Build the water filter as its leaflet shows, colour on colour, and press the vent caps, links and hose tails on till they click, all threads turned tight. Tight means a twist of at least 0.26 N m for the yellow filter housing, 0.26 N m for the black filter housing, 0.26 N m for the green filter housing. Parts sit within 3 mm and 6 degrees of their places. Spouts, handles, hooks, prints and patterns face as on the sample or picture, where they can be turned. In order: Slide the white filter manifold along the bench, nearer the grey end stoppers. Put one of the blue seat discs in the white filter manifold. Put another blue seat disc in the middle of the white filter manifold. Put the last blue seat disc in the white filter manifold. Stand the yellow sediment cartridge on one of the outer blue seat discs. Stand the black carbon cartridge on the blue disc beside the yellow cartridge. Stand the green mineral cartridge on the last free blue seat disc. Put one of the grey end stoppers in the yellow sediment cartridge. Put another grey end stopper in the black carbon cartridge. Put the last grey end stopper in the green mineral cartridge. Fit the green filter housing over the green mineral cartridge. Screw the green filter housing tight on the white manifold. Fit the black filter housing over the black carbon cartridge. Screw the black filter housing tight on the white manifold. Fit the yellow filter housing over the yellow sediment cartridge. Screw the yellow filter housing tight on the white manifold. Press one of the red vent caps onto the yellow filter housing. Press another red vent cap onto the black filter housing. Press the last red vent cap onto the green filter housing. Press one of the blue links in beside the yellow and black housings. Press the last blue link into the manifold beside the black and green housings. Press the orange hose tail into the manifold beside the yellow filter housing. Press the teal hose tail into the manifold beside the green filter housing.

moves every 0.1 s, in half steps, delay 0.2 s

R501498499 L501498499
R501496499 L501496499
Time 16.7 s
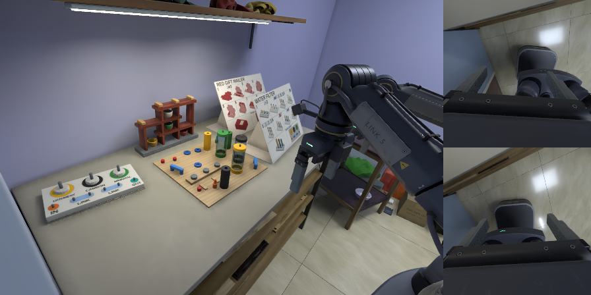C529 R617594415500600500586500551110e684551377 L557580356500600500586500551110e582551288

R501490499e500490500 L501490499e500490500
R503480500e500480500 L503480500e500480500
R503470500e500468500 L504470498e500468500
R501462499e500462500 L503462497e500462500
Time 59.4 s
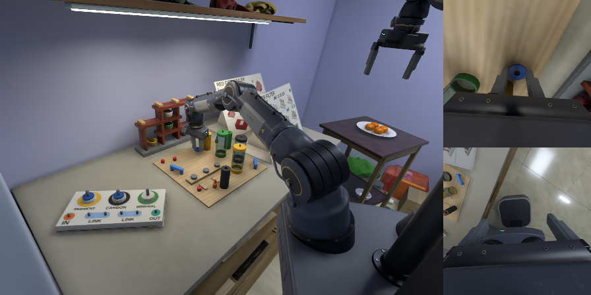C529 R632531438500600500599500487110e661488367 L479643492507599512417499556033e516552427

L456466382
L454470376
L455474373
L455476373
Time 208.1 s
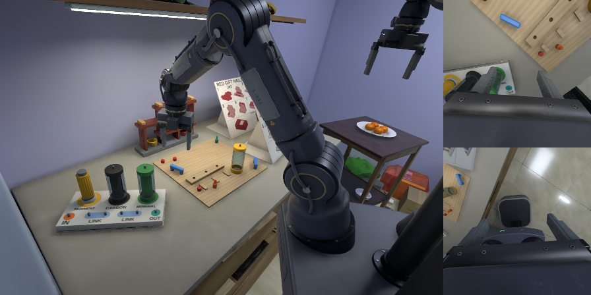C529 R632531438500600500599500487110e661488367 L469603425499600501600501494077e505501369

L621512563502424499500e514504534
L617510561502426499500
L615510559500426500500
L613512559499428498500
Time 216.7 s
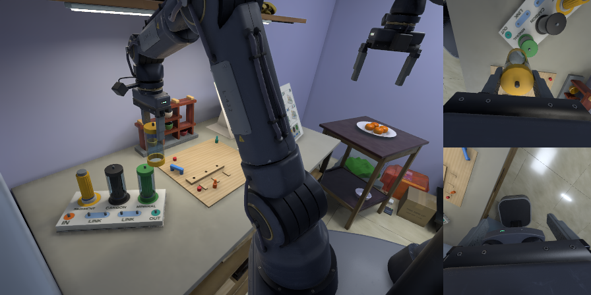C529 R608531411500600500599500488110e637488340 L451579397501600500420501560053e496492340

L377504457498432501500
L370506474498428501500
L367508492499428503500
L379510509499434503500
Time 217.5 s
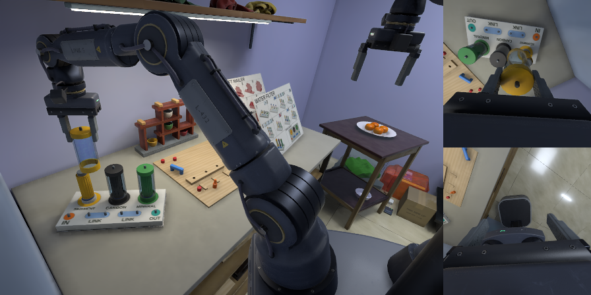C529 R608531411500600500599500488110e637488340 L405583392500600500402500478053e476511357

L481516508501490502500
L495508503
hold
hold
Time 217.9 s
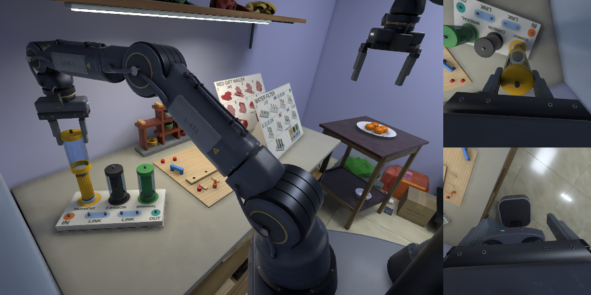C529 R608531411500600500599500488110e638488340 L397588395500600500406500465053e468524362

L502502499500488500500
L500508500500478500500
L502520499500472500500
L502532499500472500500
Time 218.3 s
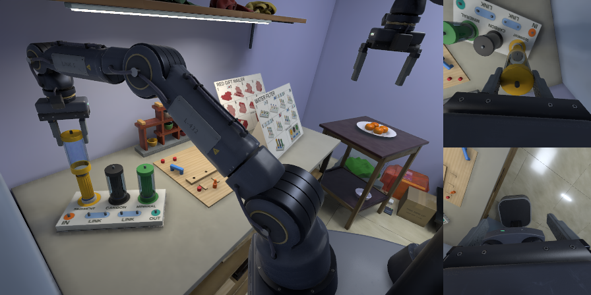C529 R608531411500600500599500488110e637488340 L397588395500600500409500460053e468524362

L503548498500472500500
L503562498500472500500
L502568496500472500500
L501564497500472500500
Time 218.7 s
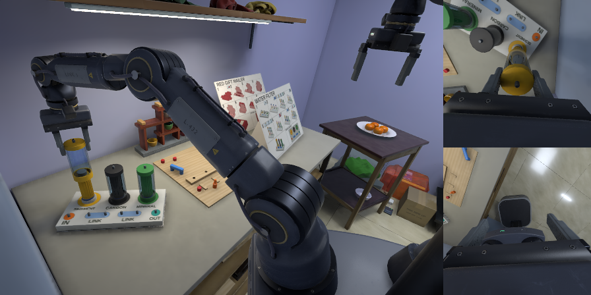C529 R608531411500600500599500488110e637488340 L397597395500600500419500442053e468526363

L502560499501472502500
L503550498501474502500
L503534498500484500500
L502522496
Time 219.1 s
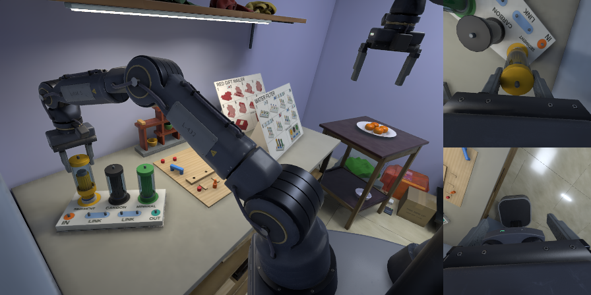C529 R608531411500600500599500488110e637488340 L397611396500600500432500427053e467530365

L501514497
L501512497
L502510499
L503508498e495504496
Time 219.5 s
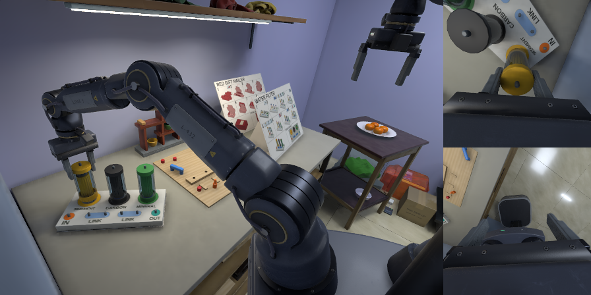C529 R608531411500600500599500488110e637488340 L397616395500600500436500423053e466533366

L504504499
hold
hold
L504504499500534500500
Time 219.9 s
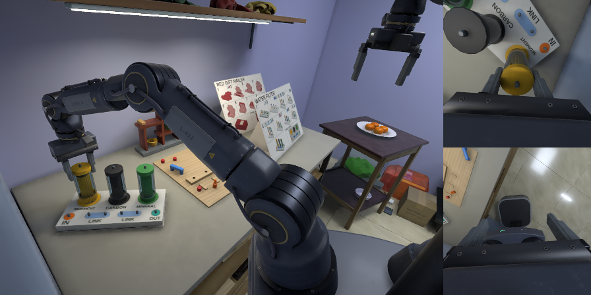C529 R608531411500600500599500488110e637488340 L397617395500600500436500423053e465533366

L503504498500570500500
L503502498500598500500
L503502498501612502500
L502502499501620502500
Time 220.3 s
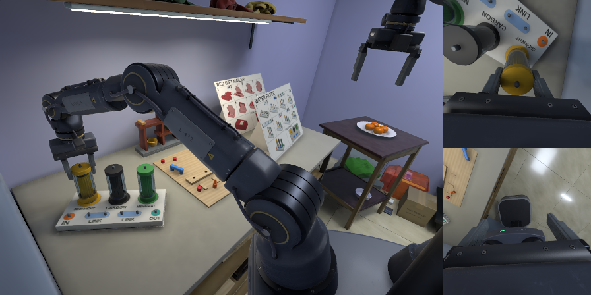C529 R608531411500600500599500488110e637488340 L397617395500600500415500448053e465533365

L502502499501622502500
L502502499501624502500
L502502499501624502500
L503502501501624502500
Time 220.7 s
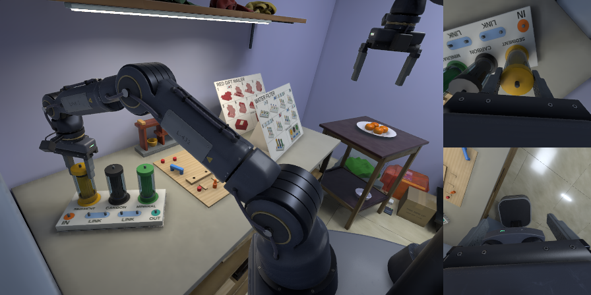C529 R608531411500600500599500488110e637488340 L397617395500600500404500528053e464533362

L501502502501622502500
L501502502500622500500
L501502502502622499500e487510480
L501502502502624499500
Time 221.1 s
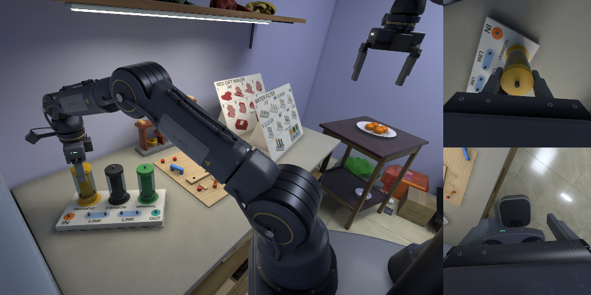C529 R608531411500600500599500488110e637488340 L397617395500600500461500592053e462533360

L501502502502620499500
L501502502502620499500
L501502502502624499500
L502502503502626499500
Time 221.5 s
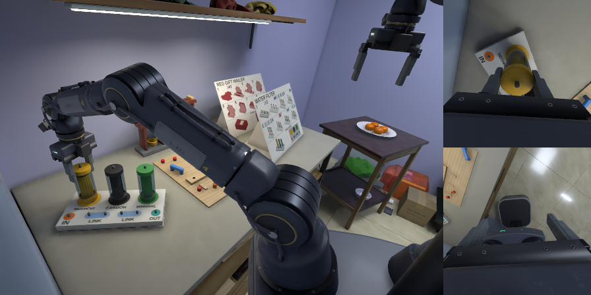C529 R608531411500600500599500488110e637489341 L397617395500600500554500584053e460534355

L504502502502624499500
L504502502500622500500
L504502502500624500500
L504502502500622500500
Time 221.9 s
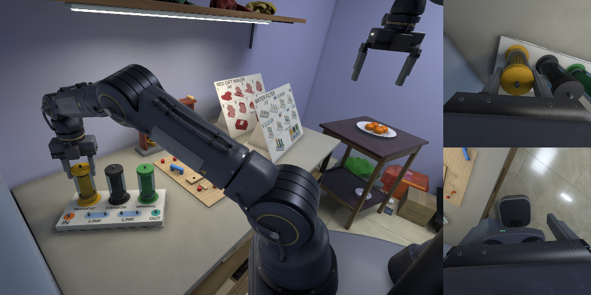C529 R608531411500600500599500488110e637489341 L397618395500600500599500512053e458534353

L504502502500624500500
L504502502500624500500
L506502501500624500500e487512484
L506502501500622500500
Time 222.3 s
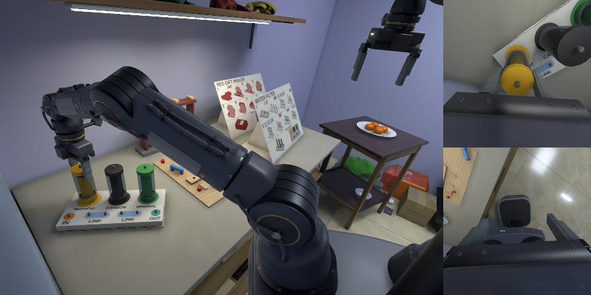C529 R608531411500600500599500488110e637489341 L397618395500600500580500440053e457535351

L506502501500622500500
L504502499500612500500
L504502499500596500500
L504502499500576500500
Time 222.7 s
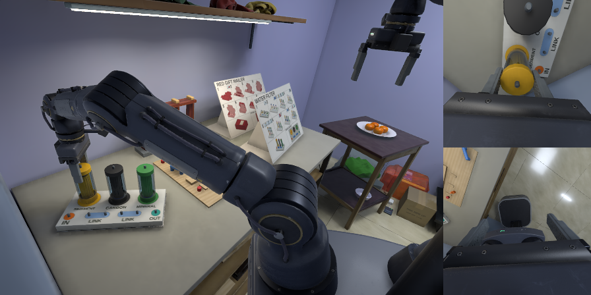C529 R608531411500600500599500488110e637488340 L397618395500600500507500400053e456536348

L504502499500558500500
L504502499500534500500
hold
hold
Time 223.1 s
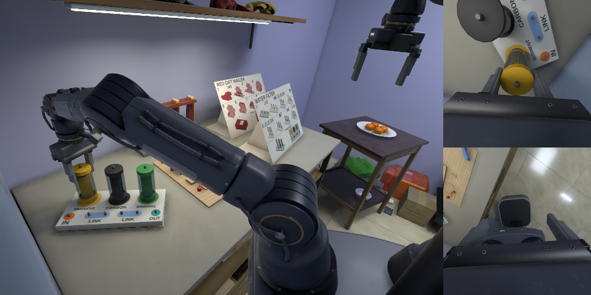C529 R608531411500600500599500488110e637488340 L397618395500600500459500409053e455537346

L504502499500500500514
hold
hold
hold
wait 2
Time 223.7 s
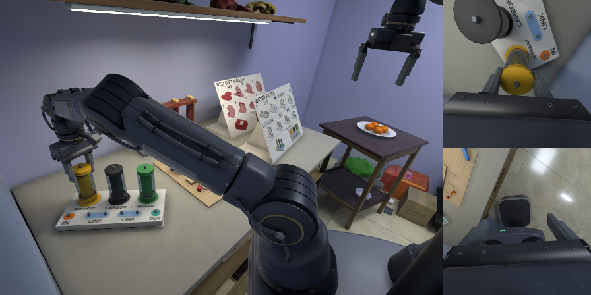C529 R608531411500600500599500488110e637488340 L397618395500600500457500410066e455538346

L501496497500496500500
L501496497500466500500
L502496499500432500500
L501496497500404500500
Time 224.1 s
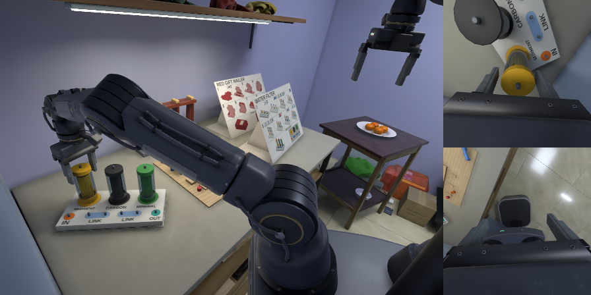C529 R608531411500600500599500488110e637488340 L397618395500600500460500408067e455538347

L501496497500388500500
L501496497500380500500
L502496496500380500500
L503496498500378500500
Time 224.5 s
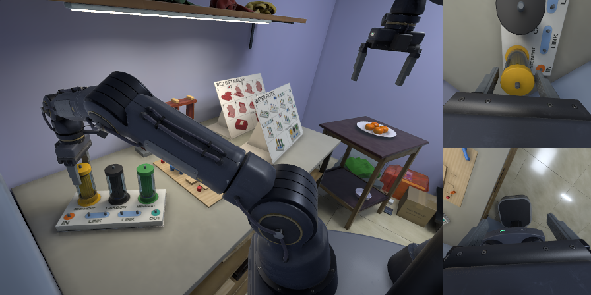C529 R608531411500600500599500488110e637488340 L397618395500600500519500402067e456537349

L502496499500378500500e504500509
L502498499500380500500
L501498497500378500500
L502498499500378500500
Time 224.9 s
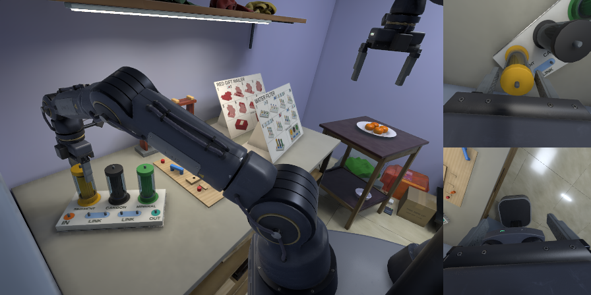C529 R608531411500600500599500488110e637488340 L397618395500600500588500452067e457535351

L503498498500378500500
L503498498500380500500
L502496496500380500500
L501496497500378500500
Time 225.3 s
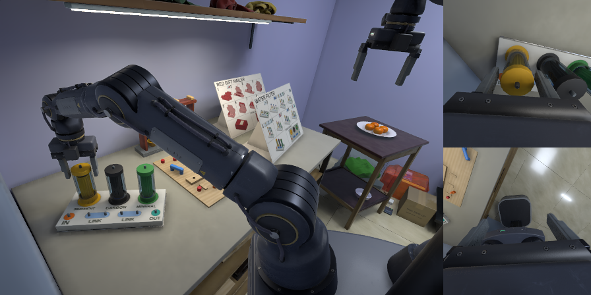C529 R608531411500600500599500488110e637489340 L397618395500600500593500537067e459534353

L502498499500380500500
L502498499500378500500
L501498497500380500500e504500507
L501498497500380500500
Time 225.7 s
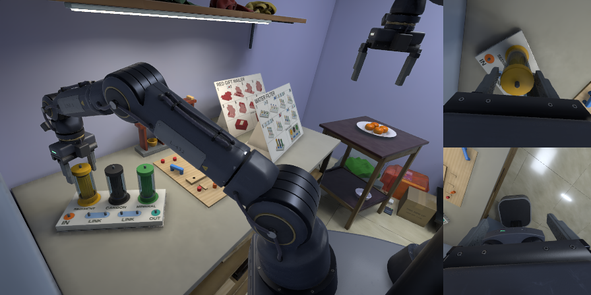C529 R608531411500600500599500488110e637489340 L397618395500600500532500595067e460533357

L502498496500378500500
L503498498501380502500
L502496499501378502500
L502498499500378500500
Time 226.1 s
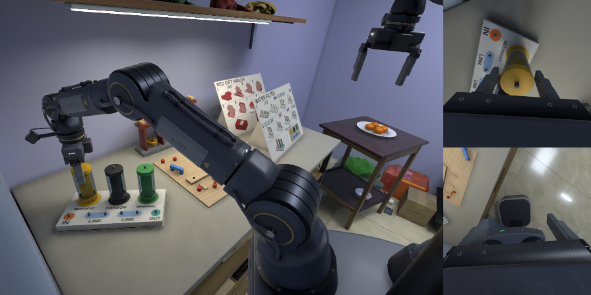C529 R608531411500600500599500488110e637488340 L397618395500600500448500586067e462533359

L501498497500380500500
L502498496500378500500
L502498496500378500500
L503498498500390500500
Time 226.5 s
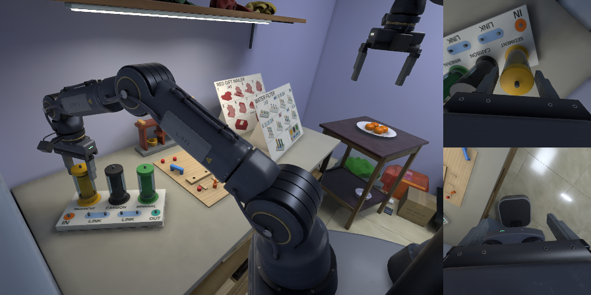C529 R608531411500600500599500488110e637488340 L397618395500600500400500504067e464533363

L502498499501406502500
L502498499501424502500
L501498497500444500500
L501498497500470500500
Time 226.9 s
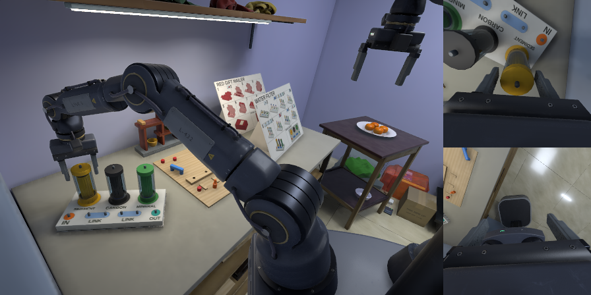C529 R608531411500600500599500488110e637488340 L397618395500600500424499435067e465533366

L503498498500490500500
L503496498
hold
L501498497500502500482
